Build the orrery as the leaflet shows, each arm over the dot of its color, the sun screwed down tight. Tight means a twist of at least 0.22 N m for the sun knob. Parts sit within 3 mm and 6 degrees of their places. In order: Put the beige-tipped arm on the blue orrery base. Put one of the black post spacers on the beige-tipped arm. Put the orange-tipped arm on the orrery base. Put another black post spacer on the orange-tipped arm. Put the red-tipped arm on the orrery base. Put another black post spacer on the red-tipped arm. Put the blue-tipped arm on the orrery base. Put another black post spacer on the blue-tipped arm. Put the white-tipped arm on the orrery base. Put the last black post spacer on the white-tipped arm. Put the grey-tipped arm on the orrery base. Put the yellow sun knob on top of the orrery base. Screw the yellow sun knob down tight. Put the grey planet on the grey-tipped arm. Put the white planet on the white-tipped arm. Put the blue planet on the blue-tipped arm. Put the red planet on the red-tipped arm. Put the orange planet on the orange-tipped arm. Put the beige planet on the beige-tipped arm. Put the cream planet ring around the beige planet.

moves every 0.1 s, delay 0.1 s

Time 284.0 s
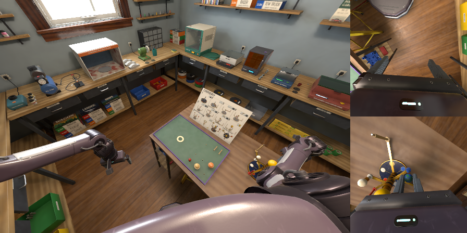C549 R664683317500600500597500476022e587616273 L417683312500600500403500474110e383570261

R500502499500501500513
R500500499
hold
hold
hold
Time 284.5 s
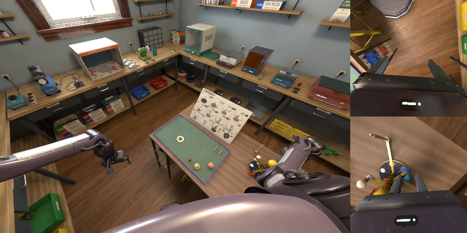C549 R664684317499600500597500475035e587615273 L417683312500600500403500474110e383570261

R499496498
R499487498
R496478501501499499500
R482479509501495500500
R467486518500492500500
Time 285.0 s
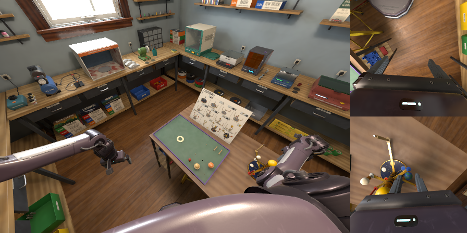C549 R662678318500600501597500477035e584617272 L416683312500600500403500474110e383570261

R459493524499490500500
R455498527500488500500
R454501528500488500500
R454502527500487501500
R455502527500486501500
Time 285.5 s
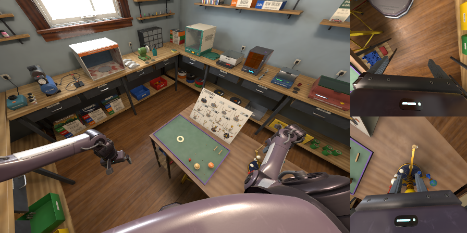C549 R637676334500600500600500501035e574622270 L417683312500600500403500474110e384570261

R455502527501486500500
R454503525501486500500
R452504523500486501500
R451503519500486501500
R450503515500485500500
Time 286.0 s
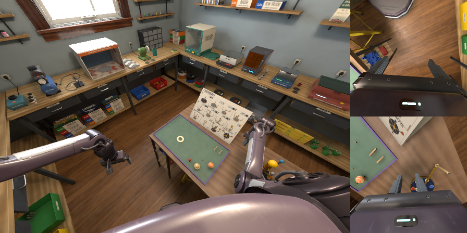C549 R614678347500600500597500525035e566624271 L417683312500600500403500474110e384570261

R448505510501485500500
R447506505501485500500
R447506499500485500500
R448506495500485501500
R449507489500486501500
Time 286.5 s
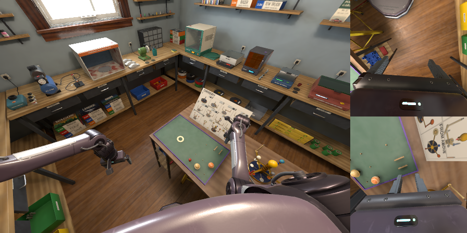C549 R585681351501600500585500552035e558627264 L417683312500600500403500474110e384570261

R450507485500486500500
R451507483500486500500
R451507481500486501500
R451508480500487501500
R451509480500487500500
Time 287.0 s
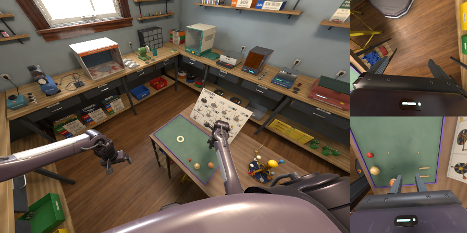C549 R557686342500600500568500573035e553629251 L417683312500600500403500474110e384570261

R452510480500488500500
R454511481500489501500
R457515482500490501500
R462518484500492501500e498500494
R475517489e499500497
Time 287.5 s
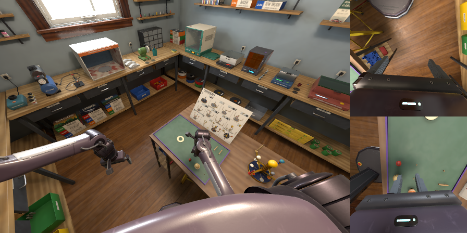C549 R532693333500600500551500586035e553629245 L417683312500600500403500474110e384570261

R489514494500499500500e497500501
R496508498
R499503499
hold
hold
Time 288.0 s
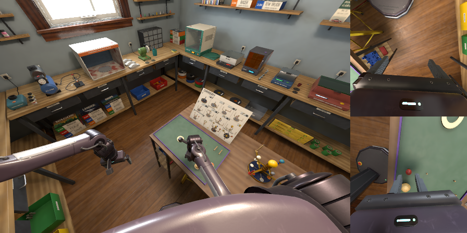C549 R526698330501600500549500587035e552629245 L417683312500600500403500474110e384570261

hold
hold
hold
R503500500
hold
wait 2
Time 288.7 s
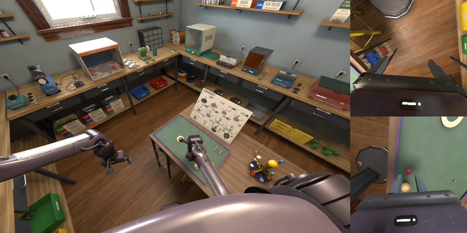C549 R527698330500600500549500587035e552629245 L417683312500600500403500474110e384570261

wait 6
R501509499
R501519500
R500521500
R500519500
R501515499
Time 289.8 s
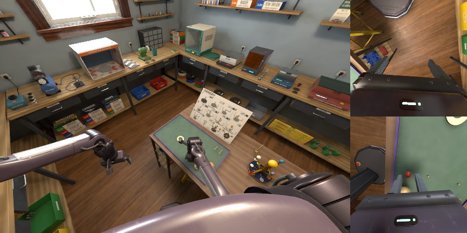C549 R527706331501600500549500587035e550629246 L417683312500600500403500474110e384570261

R501509499
R501504499
hold
hold
R500500499500500501465
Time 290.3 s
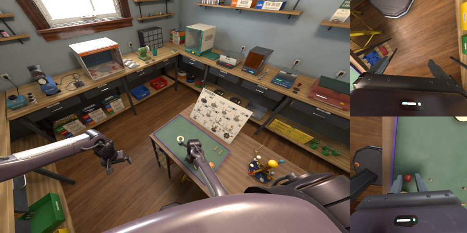C549 R527710331500600500549500587035e549629247 L417683312500600500403500474110e384570261

hold
hold
R501499499
hold
hold
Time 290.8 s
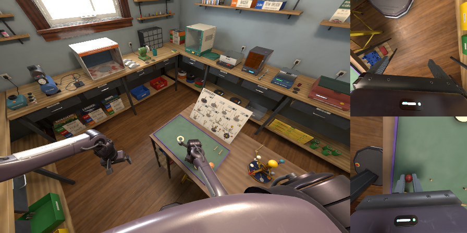C549 R527710331500600500549500587019e549629247 L417683312500600500403500474110e384570261

R501498500
R501493500
R501487499
R503479498501502500500
R508473497500504500500
R521469494500508500500
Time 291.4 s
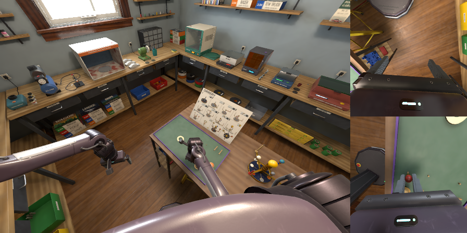C549 R529699330500600500553500585019e551629244 L417683312500600500403500474110e384570261

R534468490500513500500
R544473486499515500500
R548478485499516500500
R551482485499517500500
R552485485500518499500
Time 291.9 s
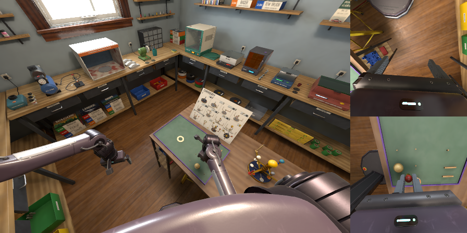C549 R551687324499600500574501567019e553627234 L417683312500600500403500474110e384570261

R552487485500518499500
R552487485500519500500
R552487485500519500500e492500499
R551487485499518499500e494501503
R552488484499518499500e499501508
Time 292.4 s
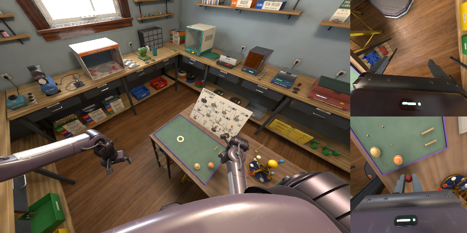C549 R579679316500600500593500538019e549627231 L417683312500600500403500474110e384570261

R552488484500517500500
R552489485500516500500
R552491485500516499500
R550495486500514499500
R545500486500512500500
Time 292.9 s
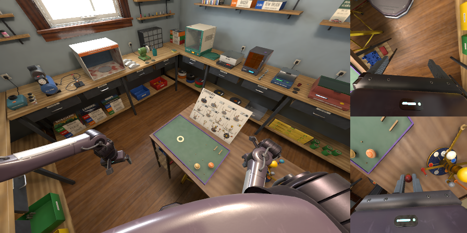C549 R608675308500600500600500507019e551628239 L417683312500600500403500474110e384570261

R532505490500507500500
R517509494
R507507497
R502502499500500499500
R500500499
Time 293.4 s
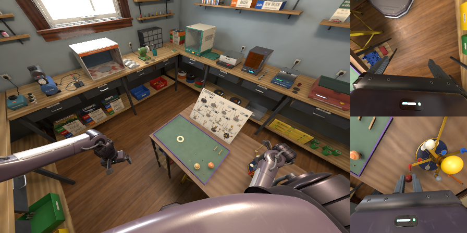C549 R617678305500600500600500501019e552629243 L417683312500600500403500474110e384570261

hold
R500500499
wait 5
R499499499
hold
hold
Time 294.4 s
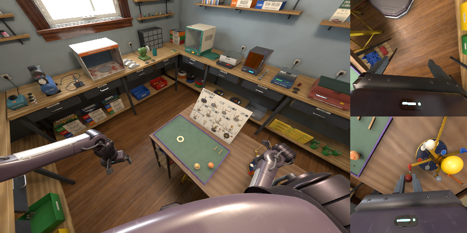C549 R617678305500600500600500501019e552629243 L417683312500600500403500474110e384570261

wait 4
R503505501
R505510503
R504509502
R502507500
R500506499
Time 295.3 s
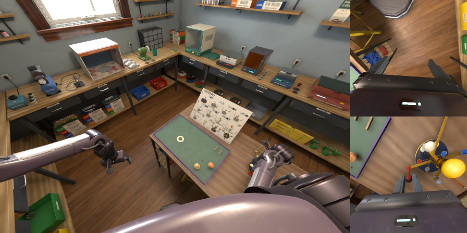C549 R618681306500600500600500501019e553629245 L417683312500600500403500474110e384570261

R499505498
hold
R500501499
hold
hold
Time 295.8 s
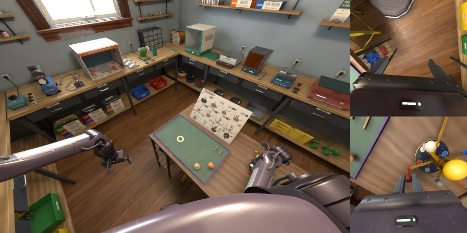C549 R618683306500600500600500501019e552629245 L417683312500600500403500474110e384570261

hold
R500501499
R500503499500500500514
R500503499500500500513
hold
hold
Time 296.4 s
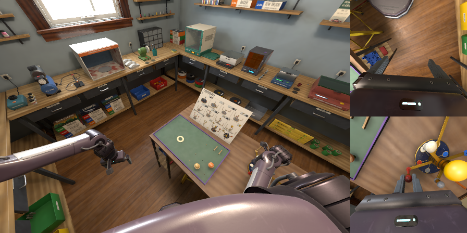C549 R618684306500600500600500501033e552629246 L417683312500600500403500474110e384570262

R500498499
R500488499
R497477499500499500521
R486472502500494500500
R473474506500489500500
